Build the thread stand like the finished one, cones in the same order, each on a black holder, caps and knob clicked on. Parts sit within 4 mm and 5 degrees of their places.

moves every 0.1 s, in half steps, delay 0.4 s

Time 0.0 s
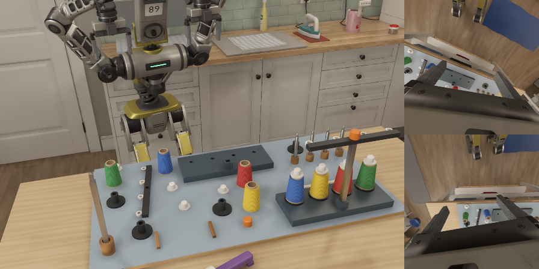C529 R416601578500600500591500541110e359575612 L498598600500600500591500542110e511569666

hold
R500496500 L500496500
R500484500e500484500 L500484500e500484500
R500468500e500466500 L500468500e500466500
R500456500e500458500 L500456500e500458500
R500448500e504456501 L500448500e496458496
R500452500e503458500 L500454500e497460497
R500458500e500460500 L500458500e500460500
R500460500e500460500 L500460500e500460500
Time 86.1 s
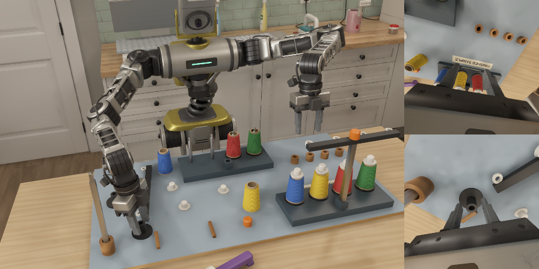C529 R451684444515599496529500596044e417631514 L579647506503599490597500523056e611592576

hold
R501498501
R504484504500500500492
R508468511
R525458537
R542458562
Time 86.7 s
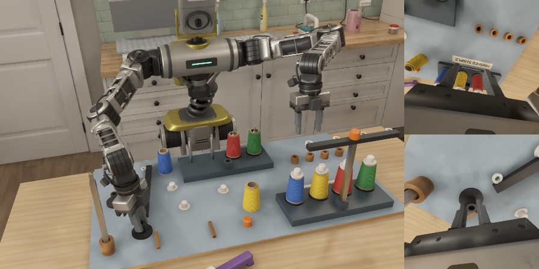C529 R451684444515599496529500596022e417631514 L579647506503599490597500523056e611592576

R554462576e466500514
R558464581e476498510
R559464582e484498507
R556464582
R556464582
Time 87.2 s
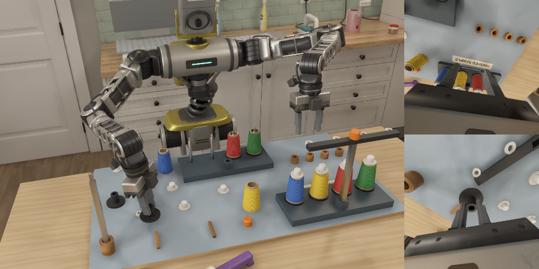C529 R458674454515599495529501596022e411630516 L579647506503599490597500523056e611592576

R559466582
R559464582
R558464581
R558464581e525474483
R558464581e528464480
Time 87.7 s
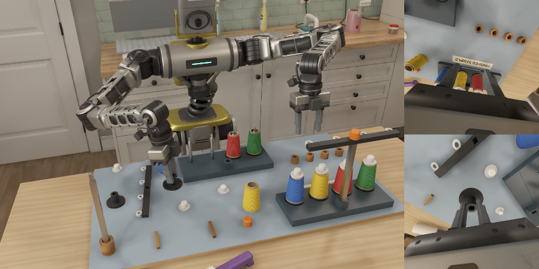C529 R474664477515599495529500596022e407630517 L579647506503599490597500523056e611592576

R558464581e535456479
R556466579e541450479
R554468574e544452482
R547470567e545468486
R534478548
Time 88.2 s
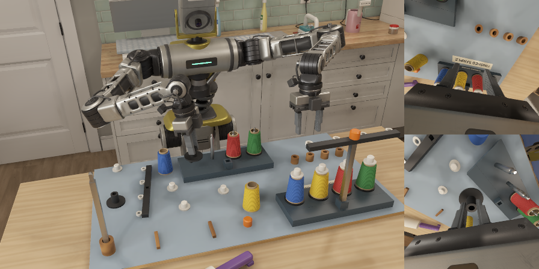C529 R489654499515599495529500596022e413626514 L579647506503599490597499523056e611592576

R520488528
R508496511
R503498503
hold
hold
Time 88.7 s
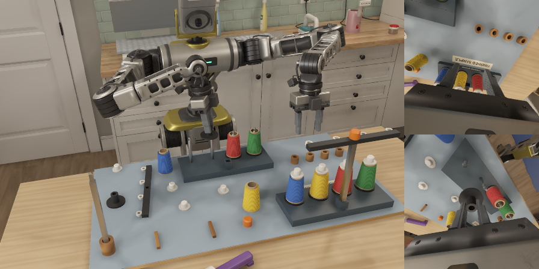C529 R501647516515599495529500596022e425616509 L579647506503599490597500523056e611592576

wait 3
R501502518
R504506538
R506510540
R504510530
R501514518
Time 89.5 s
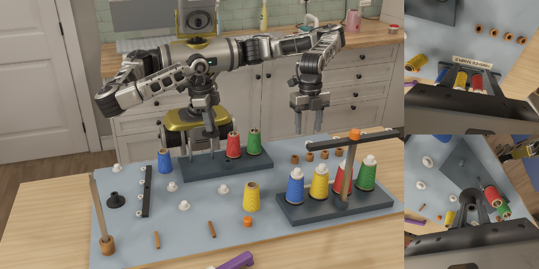C529 R502647518515599496530500596022e426615509 L579647506503599490597500523056e611592576

R501518510
R500522503
R499528501
R500538500
R500550500
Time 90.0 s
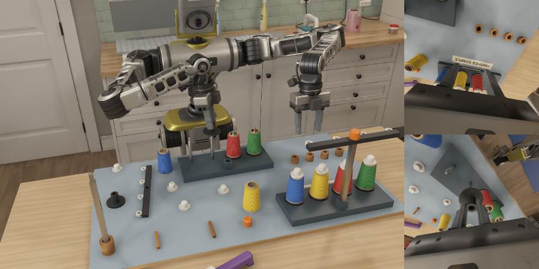C529 R503650526515599495529500596022e429617509 L579647506503599490597500523056e611592576

R500564500
R500574500
R500570500
R500558500
R500542500
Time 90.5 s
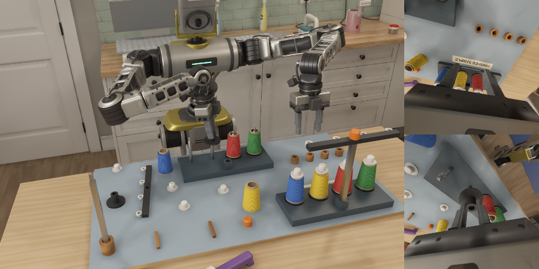C529 R503661526515599496529500596022e428622509 L579647506503599490597500523056e611592576

R500526500
R499512499
R500504500
hold
hold
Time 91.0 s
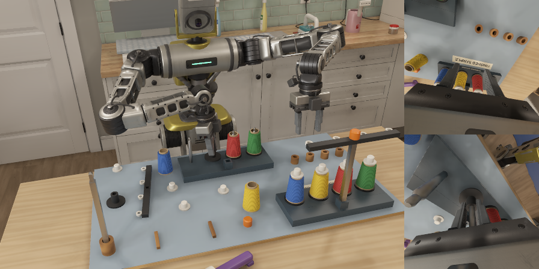C529 R503677526515599496529500596022e425631512 L579647506503599490597500523056e611592576

R500502500500500500516
hold
hold
hold
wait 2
R497478500
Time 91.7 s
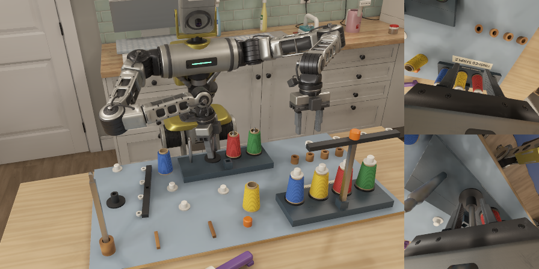C529 R503678526515599496529500596038e425632512 L579647506503599490597500523056e611592576

R493454501
R492426503
R489408503e499442487
R483402500e493440490
R475408494500504500500
R455438480500508500500
R435470466500512497500
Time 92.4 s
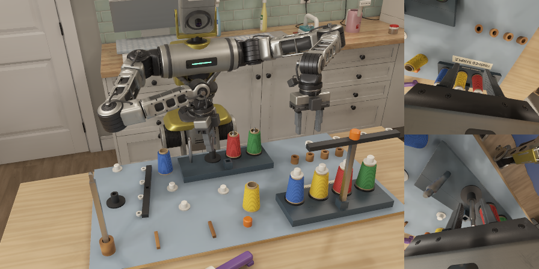C529 R502668526515599495529500596038e425627511 L579647506503599490597500523056e611592576

R421500455499514496500
R415522449499516496500
R417532447499516496500
R417532447497516497500
R415532446497518497500
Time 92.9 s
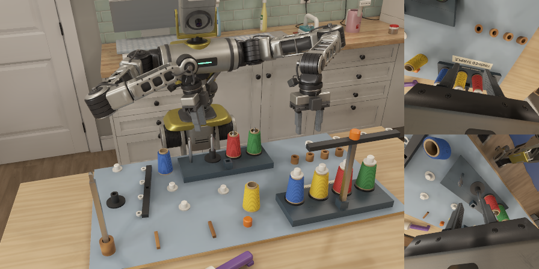C529 R492648522516599494535500594038e416617512 L579647506503599490597500523056e611592576

R415532446497518497500
R415532446497516497500
R415532446497516497500
R415532446497518497500
R415530446497518497500
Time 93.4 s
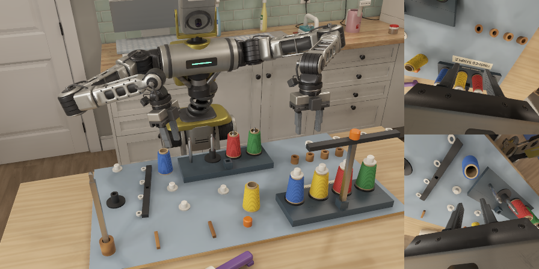C529 R468656508519598490549500587038e389621527 L579647506503599490597500523056e611592576

R415530446497518497500
R417532447497516497500
R421530452497516497500
R431526459497514497500
R451518470496510499500
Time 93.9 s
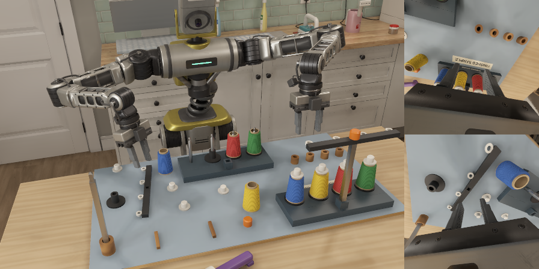C529 R445664492520597485563500578038e375620543 L579647506503599490597500523056e611592576

R470510482497506500500
R487504490
hold
hold
R501500501
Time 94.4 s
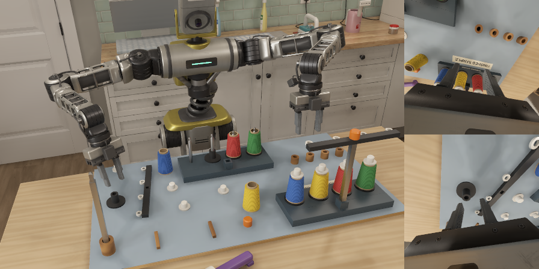C529 R425672480520596479572499569038e371618550 L579647506503599490597500523056e611592576

hold
hold
hold
R503516497500500500506
R504534496
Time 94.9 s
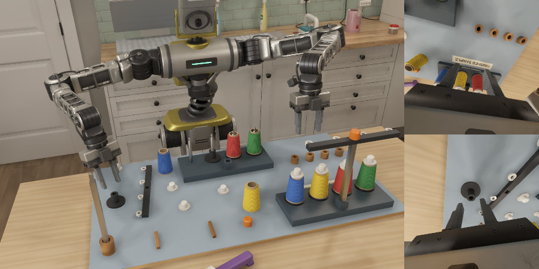C529 R423672479520596479573500568038e371618550 L579647506503599490597500523056e611592576

R506544494
R504544493
R504536493
R504524496
R501510499
hold
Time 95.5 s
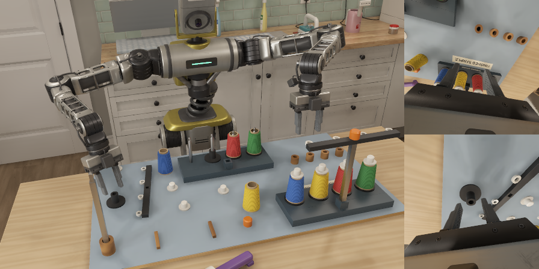C529 R424679478520596479573500568044e372620549 L579647506503599490597500523056e611592576

R500500500
hold
R500500500500500500472
hold
hold
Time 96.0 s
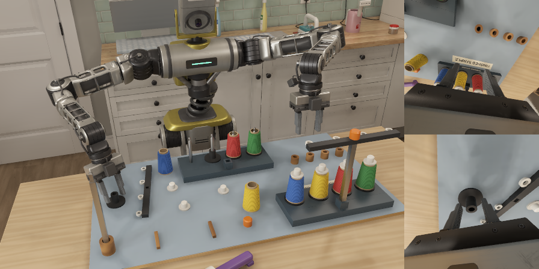C529 R425684477520596479573500568044e373622547 L579647506503599490597500523056e611592576

hold
R500498500
R503490503500500500492e500490497
R511480509
R534468523
R558460538
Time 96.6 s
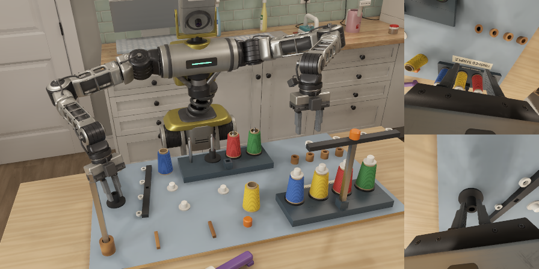C529 R425684477520596479573500568022e373622547 L579647506503599490597500523056e611592576

R572452547
R579450554
R579448554
R582448554
R580448553
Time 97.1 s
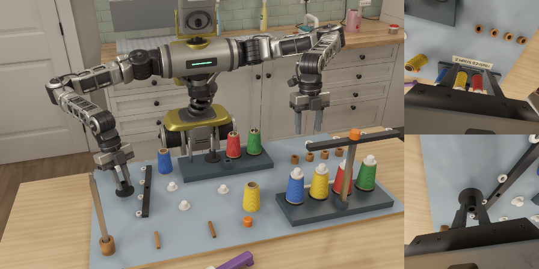C529 R434676484520596479573500568022e373620547 L579647506503599490597500523056e611592576

R580450553
R579448554e548496441
R579448554e560488435
R575452550
R568458545
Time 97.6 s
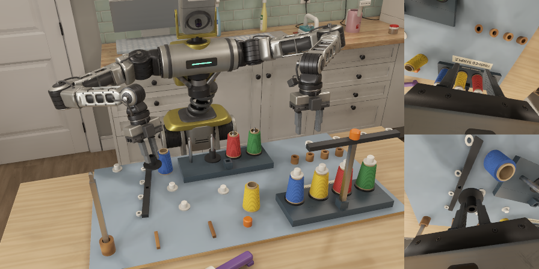C529 R456662499520596478573500568022e378621539 L579647506503599490597499523056e611592576

R549470533
R530482518
R514490509
hold
hold
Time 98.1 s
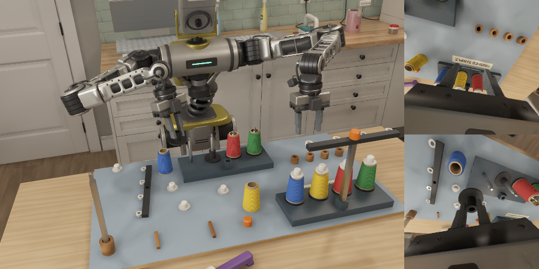C529 R476649512520596479573500568022e395619522 L579647506503599490597499523056e611592576

hold
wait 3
R510504516
R521508533
R523510531
R518510524
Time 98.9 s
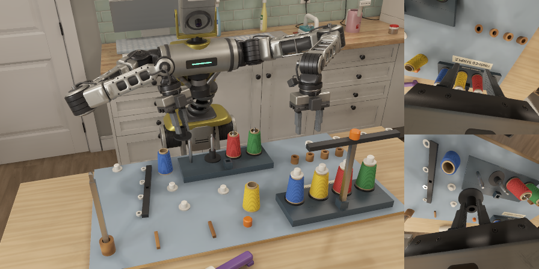C529 R479647514520596479573500568022e400618519 L579647506503599490597500523056e611592576

R510514516
R504518510
R501522504
R501528501
R500538500
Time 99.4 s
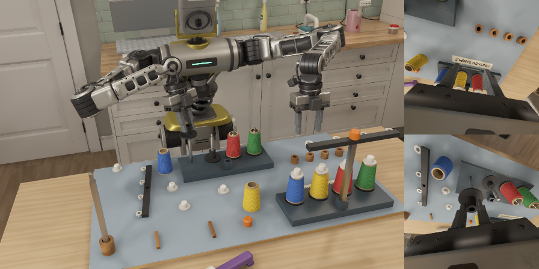C529 R483649521520596479573500568022e405618516 L579647506503599490597500523056e611592576

R499548499
R500564500
R500574500
R500570500
R500558500
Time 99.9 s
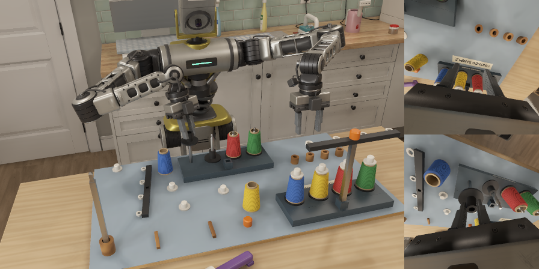C529 R484658521520596479573500568022e405623516 L579647506503599490597500523056e611592576

R500542500
R499528499
R500514500
hold
hold
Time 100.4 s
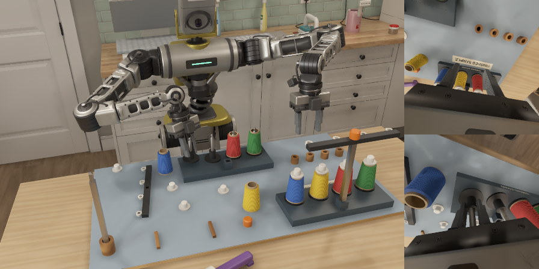C529 R484676521520596479573500568022e403632520 L579647506503599490597500523056e611592576

R500504500500500500516
hold
hold
hold
hold
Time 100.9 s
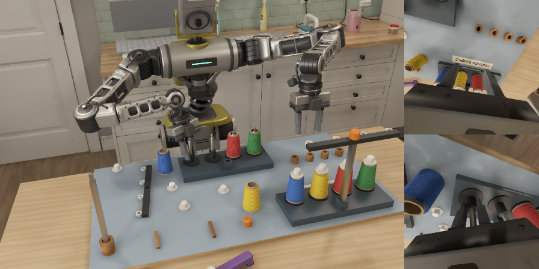C529 R484678521520596479573500568022e402634521 L579647506503599490597500523056e611592576

hold
R496480504
R493458507
R490434510e497462489
R486420514501500501500e497448486
R477426511503496503500e487456496
R465446504504492504500e469468511
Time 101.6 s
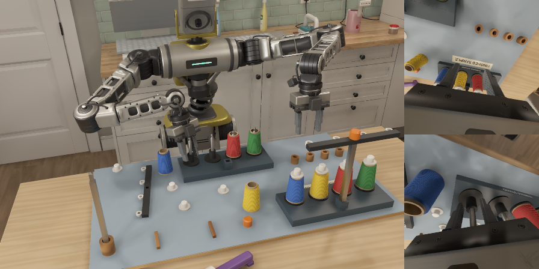C529 R483677522520596479573500568038e402633521 L579647506503599490597500523056e611592576

R446476494507484507500
R432500486508476509500
R431510481510474510500
R436512481507476510500
R455508486504484507500
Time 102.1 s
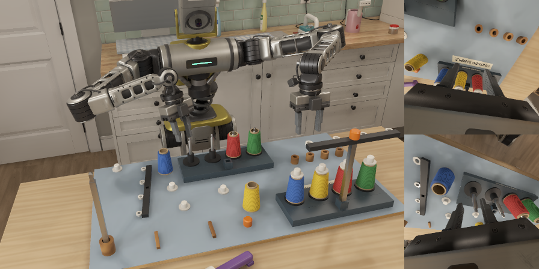C529 R478658524519596481571500570038e399623520 L579647506503599490597500523056e611592576

R473506493503490506500
R487502496
hold
R500500500
hold
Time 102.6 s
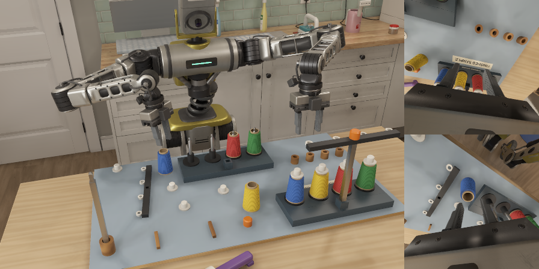C529 R461660520514599491555499584038e383620533 L579647506503599490597500523056e611592576

hold
R501524499500500500532
R503548497
R504562496
R507564496
R506550497
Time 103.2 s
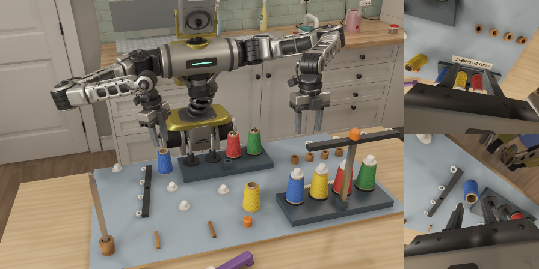C529 R459660519513599492553500585038e382620534 L579647506503599490597500523056e611592576

R503532497
R501516499
hold
hold
hold
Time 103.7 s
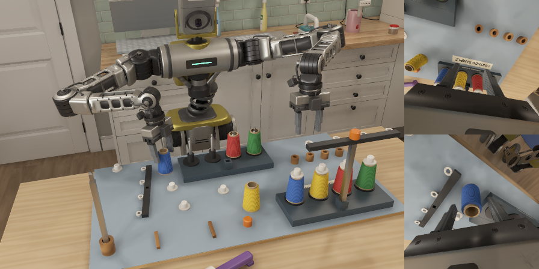C529 R461675518513599492553500585070e383626535 L579647506503599490597500523056e611592576

R499500501500500500471
hold
R500500500
hold
hold
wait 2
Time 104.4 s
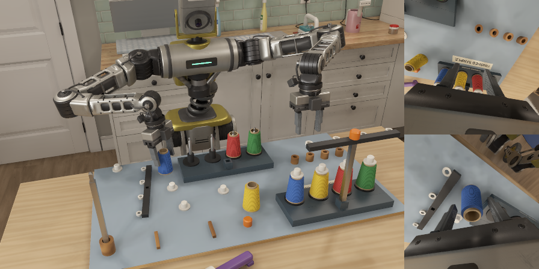C529 R461677518513599492553500585070e383627535 L579647506503599490597500523056e611592576

hold
R500488500
R500468500500500500495
R500440500
R500414500
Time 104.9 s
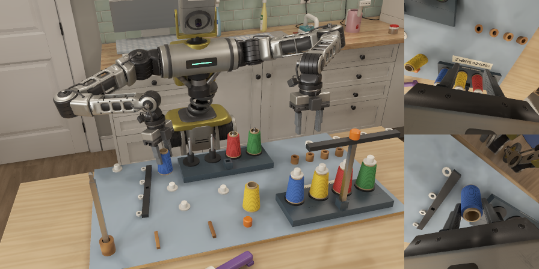C529 R461677518513599492553500585045e383627535 L579647506503599490597500523056e611592576

R506402500500498500500e514460477
R513400501500496500500e521458470
R531410503500490500500
R559428509500480500500
R578450510501476501500
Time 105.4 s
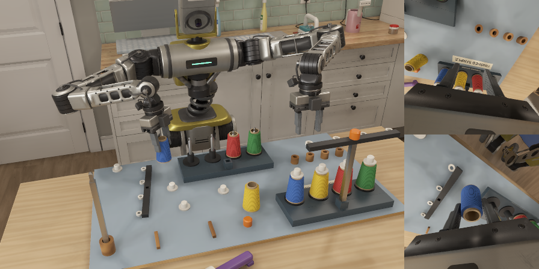C529 R461662518513599492553500585045e383622533 L579647506503599490597500523056e611592576

R583470510500474500500e585472444
R571486509500478500500e564466465 Le500502500
R548492506500484500500e541476479
R525496503500492497500
R510498501
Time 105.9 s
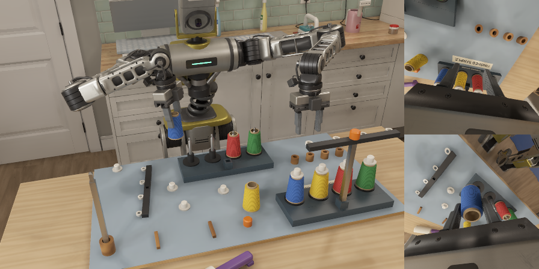C529 R475642520514599494539500592045e398614520 L579647506503599490597499523056e611592576

hold
hold
hold
hold
hold
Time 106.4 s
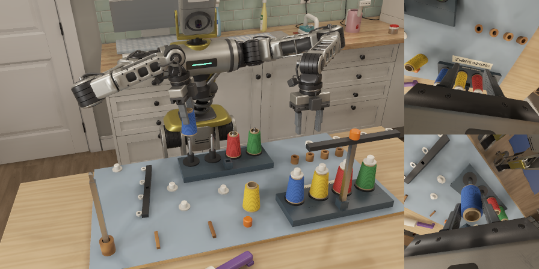C529 R484640522515599496530500595045e409609514 L579646506503599490597500523056e611593576

hold
R499518501500498500500
R499540501
R500558500
R500570500
R500574500
R500568500
R500558500
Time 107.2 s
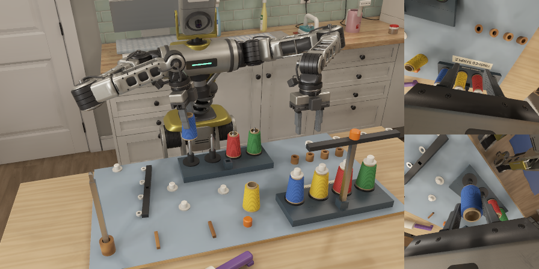C529 R484646522515599496529500596045e408611514 L579647506503599490597500523056e611593576

R500550500
R500538500
R497526500
R499514501
hold
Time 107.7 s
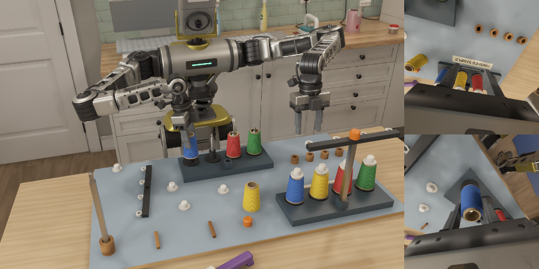C529 R484665522515599496529500596045e406621516 L579647506503599490597500523056e611593576

R500502500
hold
R500502500500500500511
hold
hold
hold
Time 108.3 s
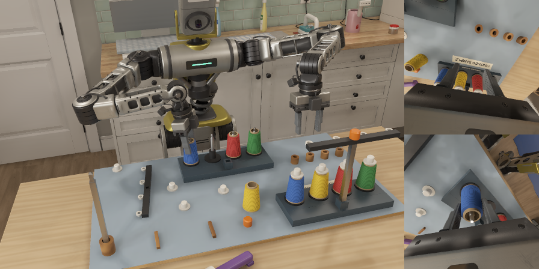C529 R484669522515599496529500596045e405625517 L579647506503599490597500523056e611592576

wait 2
R497478500 L484504487501502501514
R493454501 L465510473501504501500e479492462
R477434497 L445516456503508500500e463490441
R456424493 L431522445504512501500e449496426
R432436486 L422524439504512501500
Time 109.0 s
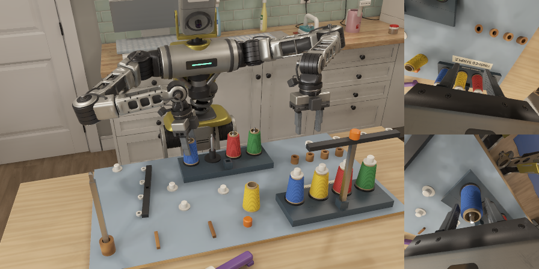C529 R484669522515599496529500596056e405625517 L579647506503600490597500522058e611593576

R417454479 L421522438504512501500
R405470476 L421522438503512500500
R404480474 L422522439503512500500
R410486474 L422522439503512500500
R421488477 L424522438504512499500
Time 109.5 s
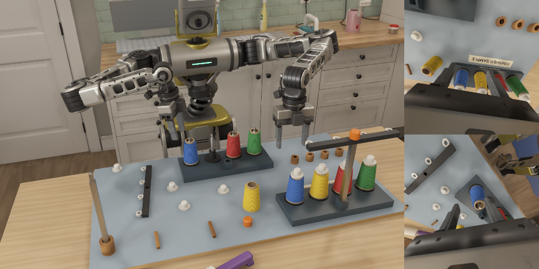C529 R472652519515599495529500596056e396616521 L561652492501600494599500513070e600592559

R442492484 L429522443503512500500
R465494490 L436518450503510500500
R484498496 L458514463503508500500
R496500499 L475508477
L490502490
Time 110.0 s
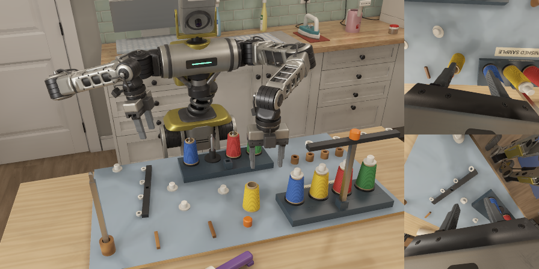C529 R448647513516599496529500596056e377613540 L540658475500600499600500502070e576597540

hold
L501500499
hold
hold
hold
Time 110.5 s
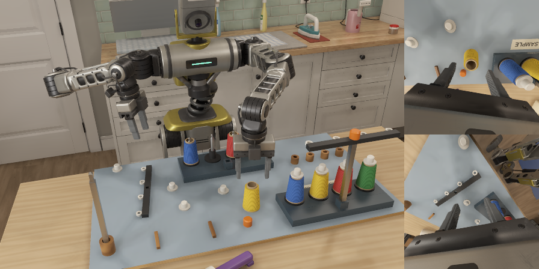C529 R445646512515599496529500596056e374613544 L531661468500600500600500497070e559603534

L500522500
L500546500500502500500
L499562499
L500562497
L499550499
L500532500
L500514500
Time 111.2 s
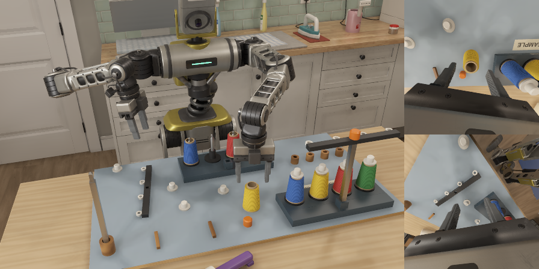C529 R445646512515599496529500596056e374613544 L531666468500600500600500497070e559605534

hold
hold
L499500499500500500472
hold
L499500501
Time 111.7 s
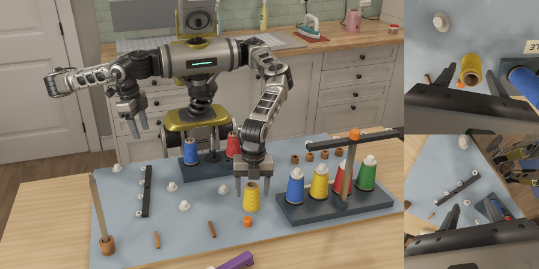C529 R445646512515599496529500596056e374613543 L531677468500600500600500496070e558611533

hold
hold
L500492503500500500495
L496480510
L486468531500504500500
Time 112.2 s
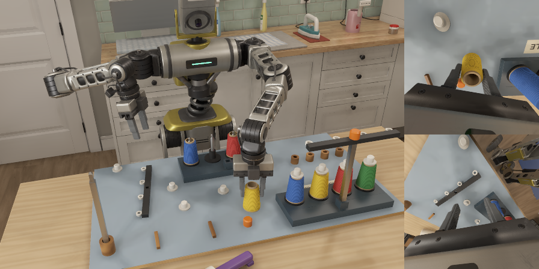C529 R445646512515599496529500596056e374613543 L531677467500600500600500496046e558611533

L474458554500508500500e545454511
L467450569500508500500e549448518
L466446576501508501500e541448518
L463446579501510501500
L463446579501510501500
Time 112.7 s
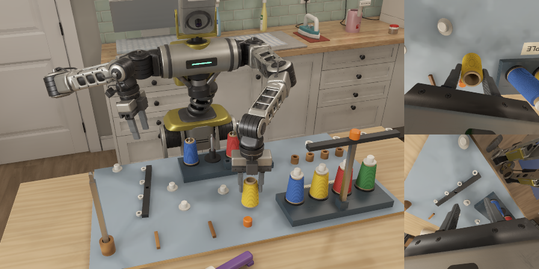C529 R445646512515599496529500596056e374613543 L529673471500600500600500495045e562608534

L463444579501510499500
L463444579501510499500
L460444579501510501500
L462444578501510501500
L463446579500510500500e496458516
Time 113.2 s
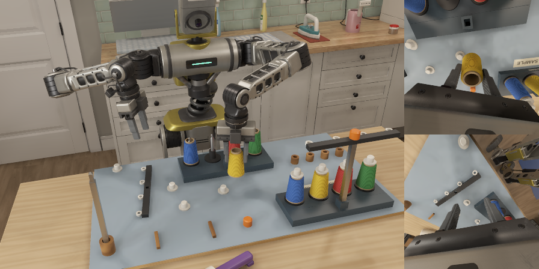C529 R445646512515599496529500596056e374613544 L520659491500600499599500486045e573594540

L463450579500510500500e491460514
L466464571503510500500e490470510
L472480559503508500500
L483500537
L491514517500502500500
